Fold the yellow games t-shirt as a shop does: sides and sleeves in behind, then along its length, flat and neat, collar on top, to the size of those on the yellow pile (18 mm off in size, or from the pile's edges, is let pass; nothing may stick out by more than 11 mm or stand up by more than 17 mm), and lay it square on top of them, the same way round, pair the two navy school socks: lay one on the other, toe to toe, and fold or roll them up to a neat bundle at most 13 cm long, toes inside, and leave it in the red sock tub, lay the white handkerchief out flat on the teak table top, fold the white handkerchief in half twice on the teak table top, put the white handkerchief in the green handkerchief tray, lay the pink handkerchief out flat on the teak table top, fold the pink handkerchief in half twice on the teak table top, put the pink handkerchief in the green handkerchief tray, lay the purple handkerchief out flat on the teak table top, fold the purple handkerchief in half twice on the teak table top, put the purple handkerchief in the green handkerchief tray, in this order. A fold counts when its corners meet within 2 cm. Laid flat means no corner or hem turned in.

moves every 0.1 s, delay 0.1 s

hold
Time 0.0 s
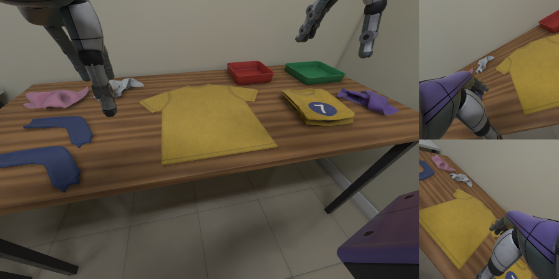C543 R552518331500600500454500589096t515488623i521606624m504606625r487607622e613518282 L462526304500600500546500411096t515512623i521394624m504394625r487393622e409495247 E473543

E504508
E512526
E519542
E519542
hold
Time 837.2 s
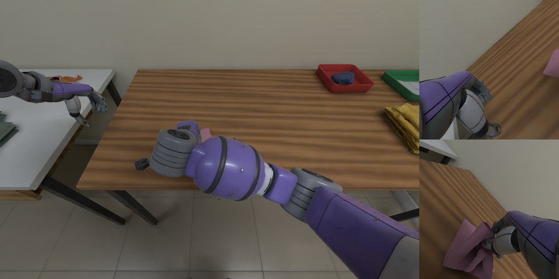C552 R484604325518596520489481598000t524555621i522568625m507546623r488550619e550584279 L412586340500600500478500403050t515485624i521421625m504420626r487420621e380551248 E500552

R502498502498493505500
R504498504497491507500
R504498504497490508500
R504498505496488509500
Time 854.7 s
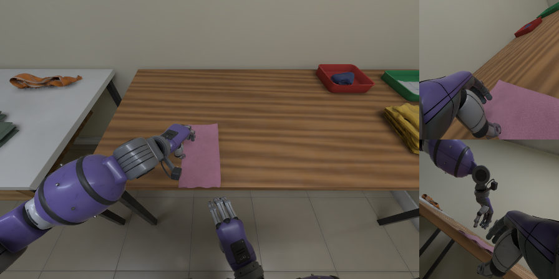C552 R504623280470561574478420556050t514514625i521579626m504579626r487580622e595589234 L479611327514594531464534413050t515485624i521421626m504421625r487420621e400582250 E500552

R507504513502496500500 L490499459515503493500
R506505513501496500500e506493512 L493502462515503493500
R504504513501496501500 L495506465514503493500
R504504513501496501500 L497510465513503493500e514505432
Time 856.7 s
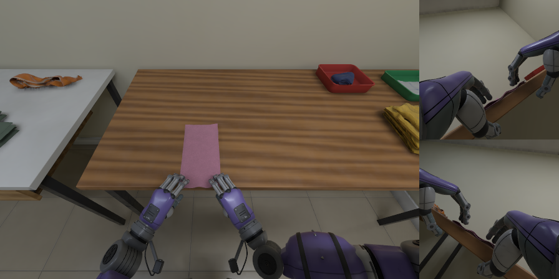C552 R504629299458556571472417549050t514514625i521579626m504579626r487580622e596585246 L477628299541557571472582451050t515485624i521421626m504421625r487420621e438596186 E500552

hold
hold
hold
R503502501501500500500 L502502502501500500500
R505504503 L504505503e502503505
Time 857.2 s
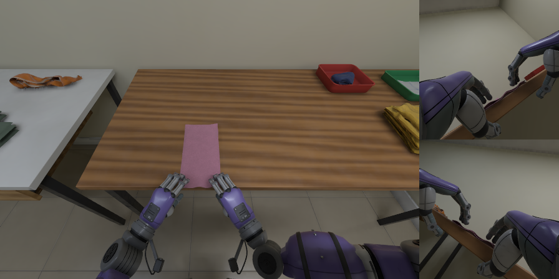C552 R504628299458556571472417549050t514514625i521579626m504579626r487580622e596585246 L477628299541557571472582451050t515485624i521421626m504421625r487420621e438596187 E500552

R504505503 L503507503501500500500e499503505
R501505501t501503500i500498500m500497500r500497500 L501506501t500498500i500502500m500503500r500503500e498501504
R499503499t501507499i500497499m500498499 Lt501493499i500504499m500502499e499500501
R499500499t500504500i500498500m500497500r500498500 L501500499t500498500i500503500m500502500r500502500
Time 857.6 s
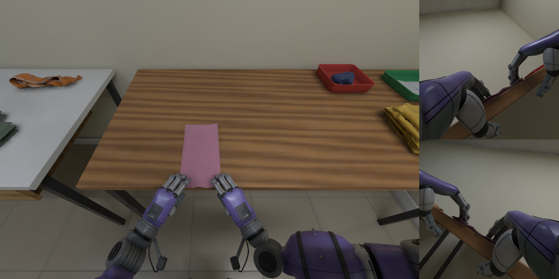C552 R505630300458556572472417548048t515515625i521578626m504578626r487578622e596585247 L478631300541556572472583452048t515485624i521421626m504422625r487421621e438597188 E500552

R499499498t500505499i500497499m500497499r500494500 L501499498t500498500i500502500r500505500
R499498499t501516497i500490499m501494499 L501498498t501488498i500509499m500505499r500506500
R499497499t500503500i500496500m500495500 L501497499t500499500i500502500m500502500r500502500
R499497499t500501501i500496501m500495501r500496500 L501497499t500497500i500505500m500504500r500504500
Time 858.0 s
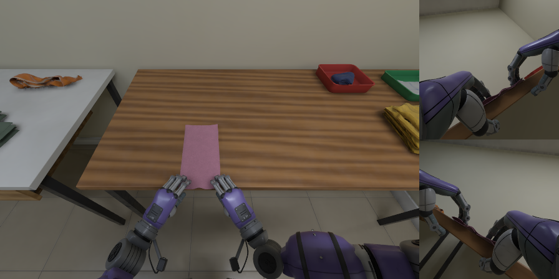C552 R505630300458556572472417548032t516527623i521574625m504575625r487572622e596585246 L479630300541556572472583452036t516476623i521426625m504425625r487427621e438596188 E500552

R499498499t499497501i500496500m500496500 L501498499t499500501i500504500m500504501r500504500
R499497499t500502500i500495500m500494499r500495500 L501497499i500505500r500505500
Rt500503500i500495500m500494499 L501497499t500497500i500505500m500505500r500505500
R500498499t500503500i500495500m500495500r500495500 L501497499t500497500i500505500m500505500r500505500
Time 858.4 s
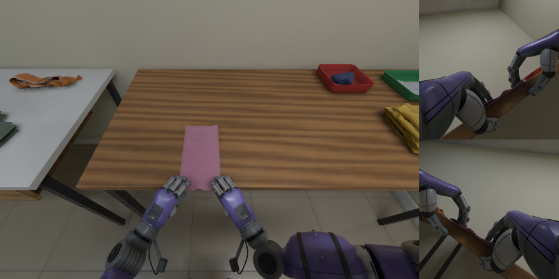C552 R505628299458556572472417548028t515526624i521569625m504569625r487568622e597585246 L479629299541556572472583452031t515476624i521430625m504429625r487431622e438596187 E500552

R499497498t500503500i500495500m500495500 L501498499t500497500i500505500m500505500r500504500
R499497498t500503500i500494500m500495500r500495500 L501498499t500497500i500505500m500505500r500505500
R499498499t500503500i500495500m500495500r500495500 L501497499t500497500i500505500m500505500r500505500
R499498499t500503500i500494500m500495500r500495500 L501497499t500496500i500506500m500505500r500505500
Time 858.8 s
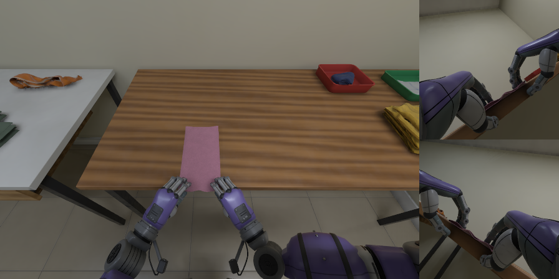C552 R504627299458556572472417548019t515530624i521564626m504564625r487562622e597585246 L479627299541556572472583452022t515472624i521435626m504435625r487437622e438596187 E500552

R499497499t500503501i500493500m500494500r500495500 L501497499t500496500i500506500m500505500r500505500
R499497500t500504500i500493499m500494499r500495500 L501498500t500496500i500506500m500505500r500505500
R499498501t500505500i500492499m500494499r500495500 L501498501t500496500i500507499m500505499r500505500
Rt500506500i500493500m500494500r500495500 Lt500496500i500507499m500506499r500505500
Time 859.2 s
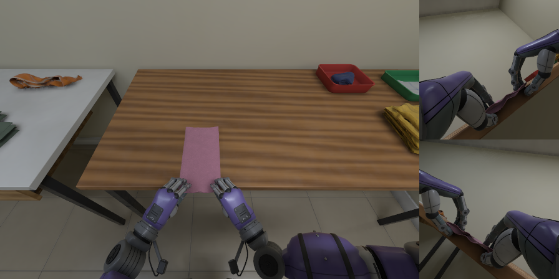C552 R504626299458556572472417548009t515533625i521557626m504558625r487556622e597585246 L480626299541556572472583452011t515468624i521441626m504441626r487444622e437595186 E500552

R500500501i500494500m500495500r500494500 Lt500496500i500507499m500505500r500505500
Rt499506500i499497499m500494500r500494500 L500500500t500496500i500507499m500505500r500505500
Rt499507499i499498498m501493499r500495500 Lt500495500i500502499m500505500r500506500
Rt499509499i500498499m501492499 Lt499495500m500506499
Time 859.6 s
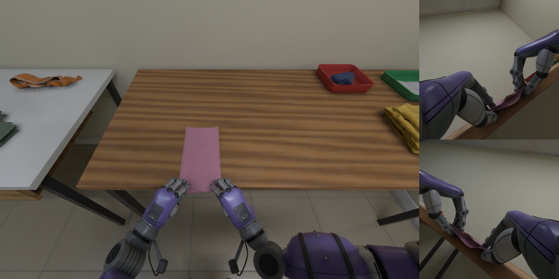C552 R504625299458555572472417548003t516536626i521554627m503554627r487549622e597585246 L480625299541556572472583452003t516464625i521445626m504446626r487449622e437595186 E500552

Rt499510499i500499499m501497498 Lt499494499m500507499
Rr501499499 Lt500492500m500503499r501502499
Rt500514495i499490497m500492496r501498499 Lt500491499
Rt500515495i500489496m500490497 Lt500490499
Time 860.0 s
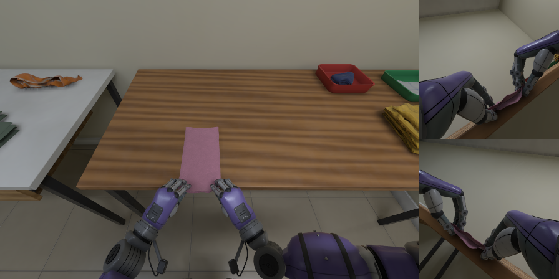C552 R504625299458555572472417548001t516538627i521554626m504554627r487548622e597585246 L480625299541555572472583452002t515463626i521445625m503446627r487450623e437595186 E500552

Lt501485495i499507498m501508497r501505498
R500503502 Lt503468485i499516493m501513493r502507497
Ri498491497 Lt506452473i498527487m502520490r502509496
Rt500518495i498491497 Lt506449470i497527486m502521489r502509495
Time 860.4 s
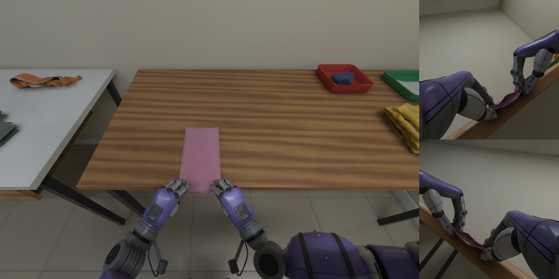C552 R504625299458555572472417548000t516536627i522551626m503552627r488547622e597585246 L480625298541555572472583452000t516461626i522446625m503446627r487450623e437595186 E500552

Rt500519494i498490496
Rt500516495i499491497
hold
Lr501505497
hold
R501502500 L499503501
R501501499 L499502500
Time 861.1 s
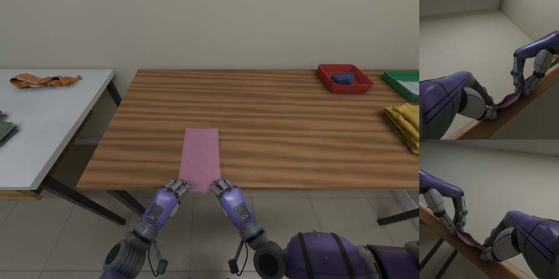C552 R504625299458555572472417548000t516536626i522552626m503552627r488547622e597585246 L480625299542555572472583453000t516460626i522446626m504447627r488452621e437595186 E500552

R501500499t500517495i499490496 L499501500
R501500499t500518495 L499500499
R500499499t501519494i498489496m501492496 L499500499
R500498499t501519494i497488496m501491496r500499499 L500499499499500500500
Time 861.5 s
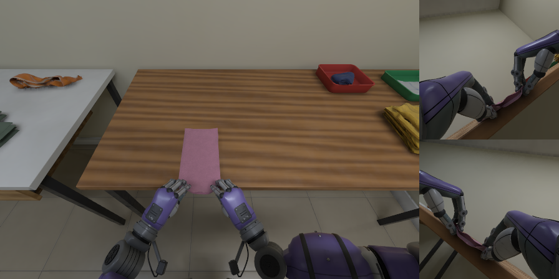C552 R504624298458555572472417548000t515538626i523552626m503552627r488546621e598584246 L480624298541555572472583452000t516460626i522446626m504447627r488455619e436595185 E500552

R501493501496500499500t501520494i497487495 L500493501496500500500
R501487503492500499500t502521493i498486495 L500487503492500500500
R500483505491500500500t502522492 L499483505491500500500
R499482507491500500500t503523491i499485494m502491495e508489508 L500481507490500500500t505454474i497525487m501518490r500499501
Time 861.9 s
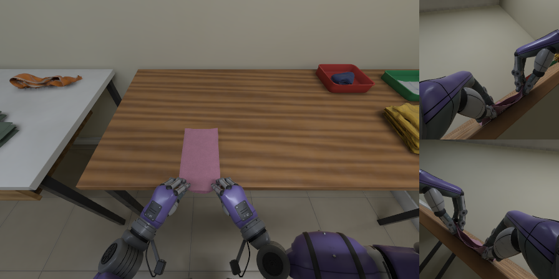C552 R504621298459560569471420553000t514539626i520552626m503551627r488545620e600582246 L480621298541560569472580447000t516459626i522446626m504448627r489457618e430593186 E500552

R500482510488501499500t503525491i499485494e507487512 L501480510488500501500t506451470i497528485m501519489r500500501
R500482513484501498500i499485494m501491495 L500481513485500501500
R499483516483500499500t503527490i499484494m500490495 L499483516483500501500r500501499
R499483519482500499500t504528489 L499484518482499502500r500502499
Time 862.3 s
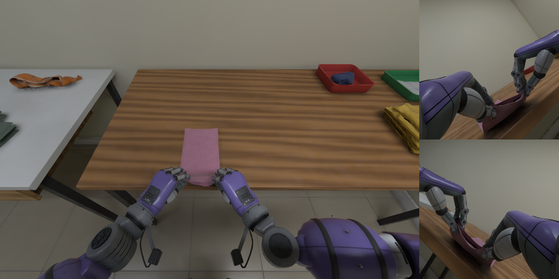C552 R504614302460572557471431566000t514538626i519551626m505550627r488545620e603577250 L480614302541571557472570434000t516459626i521446626m504448627r489457619e406588202 E500552

R500485520482500498500t504529489i499484493 L499486520482499503500
R500486521482500498500t504529488r500499500 L499487522482500503500
R500490521483500498500t504530487i494486493m502490494 L498490522482500502500
R500492522483501498500t505530487i498481491 L499492522483500502500
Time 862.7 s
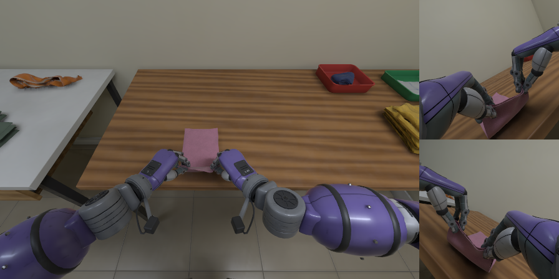C552 R504608310462585537470451582000t513541625i521551626m503550627r488545620e604569260 L480608310538585537471549418000t516459626i521446626m504447627r489459618e391579230 E500552

R501494522483501497500t505531487m501489494e495476528 L500493522484499502500
R501495523484501497500t504531486r500499499e493475527 L500493524484499502500
R501496524484502497500t505532485i497479490m500487493 L500494525484499502500
R501497524484502497500t505533484i497478490 L500495525485499502500
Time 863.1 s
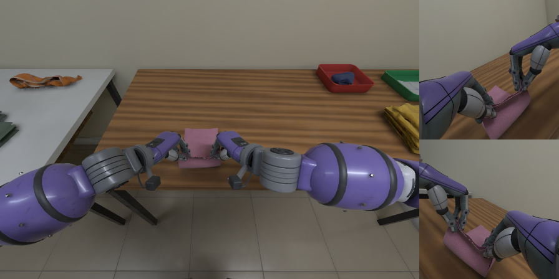C552 R503605318465592516469473591000t513542625i522552626m503550627r488544620e602560271 L480606318535592515470527408000t516458626i521445626m504447628r489459618e392574248 E500552

R501498523484501497500t506534483 L500497525485499502500
R501499523485501498500t506535483i497477489m503487493 L500498524486499502500
R501502523488502498500t506536482i497477489 L500501523488499502500
R501504522490502497500t506537481i496476488r501499500 L500503523490499502500
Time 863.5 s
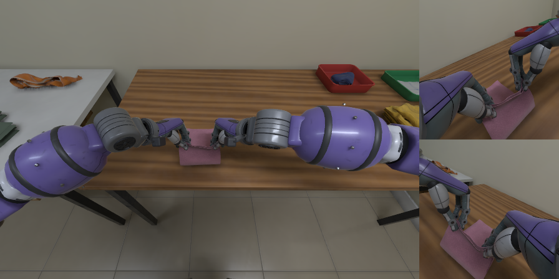C552 R503604327468595495470495595000t513542625i522551626m503550627r488543619e597552280 L480605327532595495471504404000t516458626i521445626m504447628r489459618e397571261 E500552

R501507522491501497500t506538480m501486492 L500505524492499502500
R501509522491501497500t506539479i496475487e485493514 L500507524492499502500
R501512522491502497500m501485491e483494514 L500510523491499502500e517497521
R502512521491502497500t506540478i495474487 L500511522491498502500t506452471e517496520
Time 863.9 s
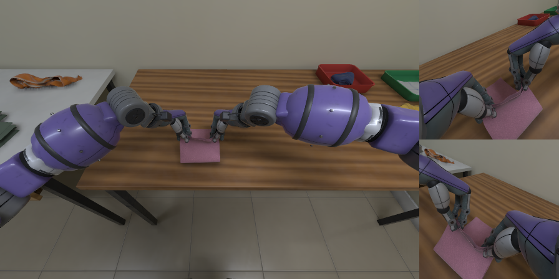C552 R503606336471594482472510595000t514542625i522551626m504550627r489543619e591549286 L480606336529594481472490405000t516458626i521445626m504447628r489459618e403570271 E500552

R502512520491502498500t507541477i496473486 L500511521492498502500m501520489
R502512518491501498500t507542476m502484491 L500511519493499502500
R502511515493501497500t507543475i495472485 L501509516494499502500
R502510511496501497500t507544474m502484490r500499499 L500508513496499501500
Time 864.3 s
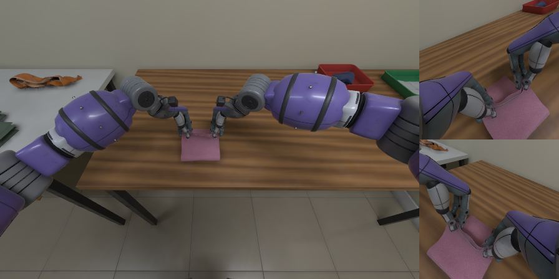C552 R503610344473591470474523594000t514543625i522551626m503550627r489542619e583548291 L480610343527591470474477406000t516458626i521445626m504447628r489459618e411568278 E500552

R502508508498501498500t507544473i495471484 L500506509498499501500
R502506505498501499500t507545472m502483490 L500505506
Rt508546471i495470483 L500503503500500500500
L500502502
